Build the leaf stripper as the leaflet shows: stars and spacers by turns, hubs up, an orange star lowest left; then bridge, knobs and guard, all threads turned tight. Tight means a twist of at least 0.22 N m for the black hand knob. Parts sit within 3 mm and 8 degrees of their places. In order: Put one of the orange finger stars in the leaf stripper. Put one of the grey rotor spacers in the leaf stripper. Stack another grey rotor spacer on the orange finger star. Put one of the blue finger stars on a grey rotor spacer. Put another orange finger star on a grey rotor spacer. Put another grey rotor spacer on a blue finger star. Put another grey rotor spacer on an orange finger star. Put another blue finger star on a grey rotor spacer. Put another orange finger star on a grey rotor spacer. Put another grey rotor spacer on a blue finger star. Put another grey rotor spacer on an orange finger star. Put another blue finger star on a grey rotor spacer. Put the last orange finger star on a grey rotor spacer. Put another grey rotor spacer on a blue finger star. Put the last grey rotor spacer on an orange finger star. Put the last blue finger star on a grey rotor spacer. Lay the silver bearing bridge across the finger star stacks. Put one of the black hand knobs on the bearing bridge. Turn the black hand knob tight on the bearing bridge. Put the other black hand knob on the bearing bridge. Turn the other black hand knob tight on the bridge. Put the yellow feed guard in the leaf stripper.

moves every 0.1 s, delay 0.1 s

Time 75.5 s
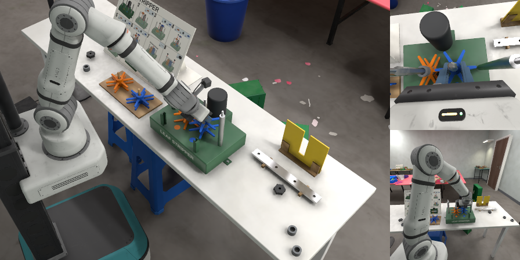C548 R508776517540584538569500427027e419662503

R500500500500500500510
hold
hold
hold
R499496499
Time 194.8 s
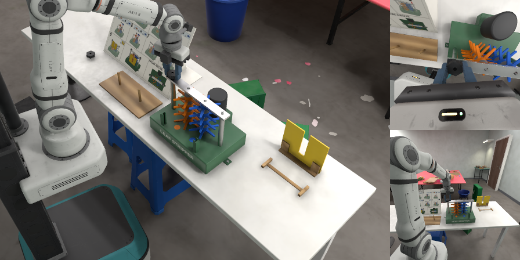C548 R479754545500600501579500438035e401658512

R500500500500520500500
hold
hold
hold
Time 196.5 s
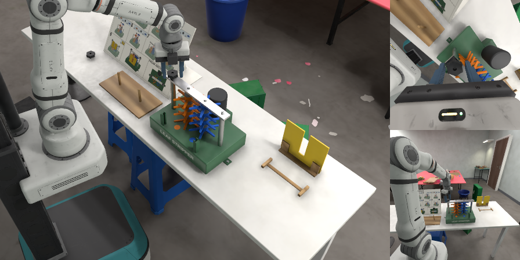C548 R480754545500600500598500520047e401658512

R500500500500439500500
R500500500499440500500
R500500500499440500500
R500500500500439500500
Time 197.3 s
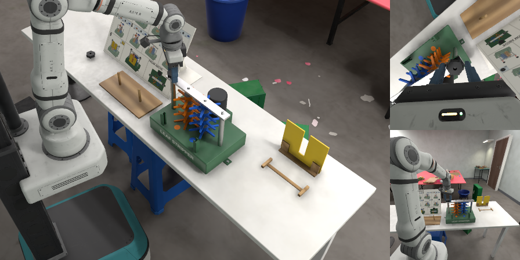C548 R480754545500600500464500593047e401658512

R500500500500439500500
R500500500500439500500
R500500500500440500500
R500500500500440500500
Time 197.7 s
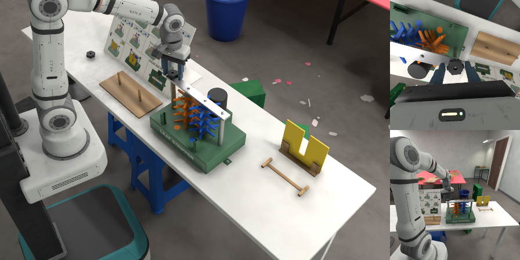C548 R480754545500600500406500533047e401658512

R500500500500439500500
R500500500500439500500
R500500500500439500500
R500500500500446500500
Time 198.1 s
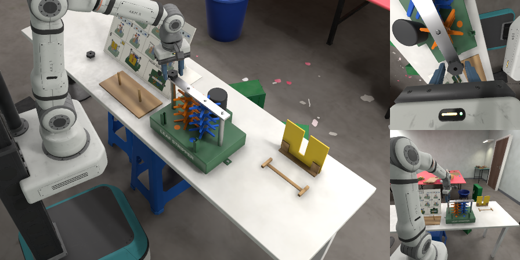C548 R480754545500600500413500450047e401658512

R500500500500457500500
R500499500500472500478
R500499500
R500500500500497500500
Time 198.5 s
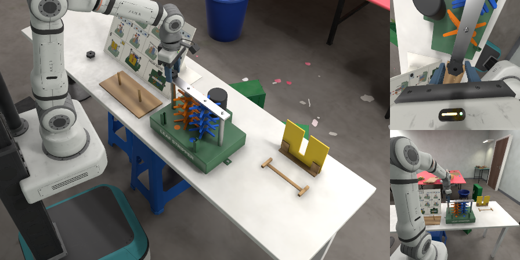C548 R480754545500600500459500409046e401658512

hold
hold
hold
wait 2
R500500501500515500500
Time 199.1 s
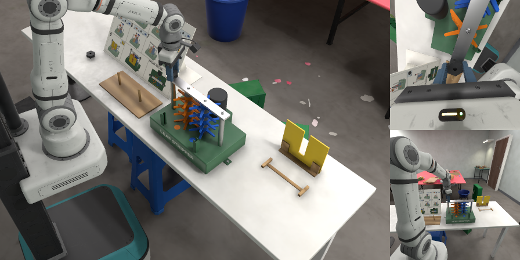C548 R480754545500600500462500408035e401658512

R500500501500530500500
R500500501500545500500
R500500501500555500500
R500500501500560499500
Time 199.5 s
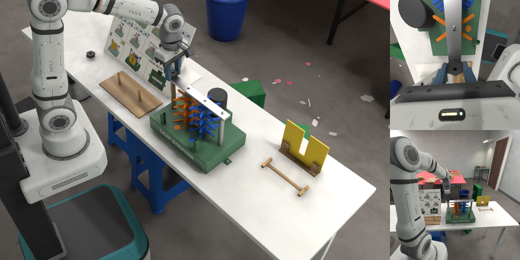C548 R480754545500600500425500434035e401658512

R500500501500561499500
R500500501500561499500
R501500501500562499500
R501500501500562499500
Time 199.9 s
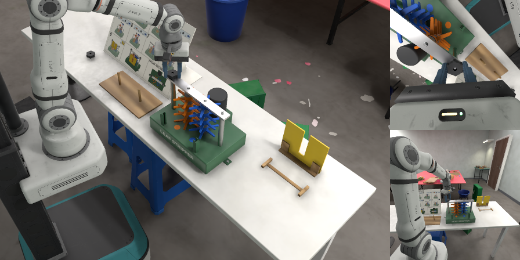C548 R479754545500600500401500514035e401658512

R501500501500561499500
R501500501500561500500
R501500501500561500500
R501500501499561500500
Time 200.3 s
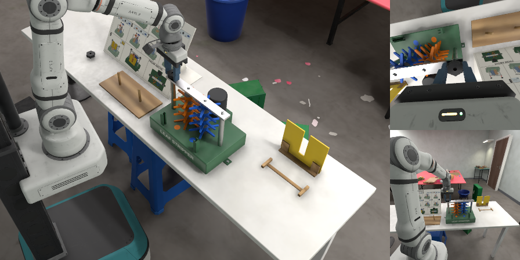C548 R479754545500600500446500584035e401658512

R502500501499561500500
R502500500500562500500
R502500500500560500500
R502500500499549500500
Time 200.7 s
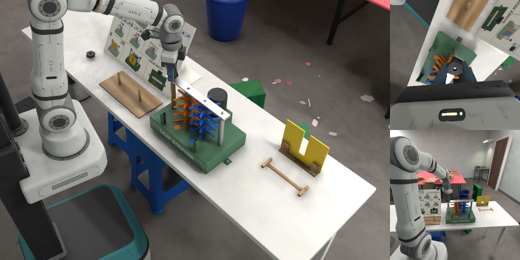C548 R479754545500600500528500596035e401658512

R502500500499538500500
R502500500499531500500
R501500500499527500500
R501500500499523500500
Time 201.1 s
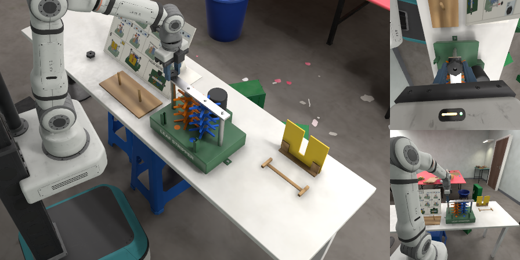C548 R479754545500600500573500569035e401658512

R501500500499518500500
R501500499499511500500
hold
hold
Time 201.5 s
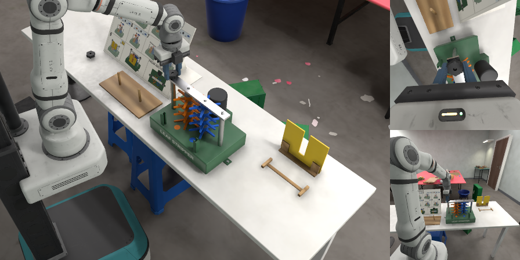C548 R479754545500600500585500553035e401658512

R501500499500502500513
hold
hold
R500500500
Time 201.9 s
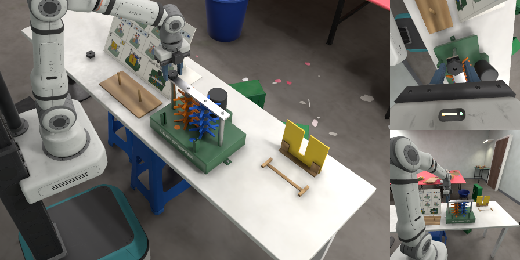C548 R480755545500600501585500552048e401658512

R500498501
R500490501499499500500
R497482502500496500500
R489480509500489500500
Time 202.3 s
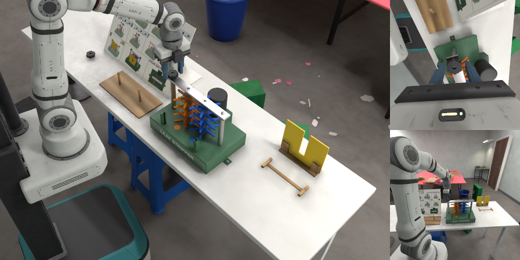C548 R480752545500600500585500553048e401658512

R481484518500481500500
R474493527500471500500
R468502532500463500500
R467508533500459500500
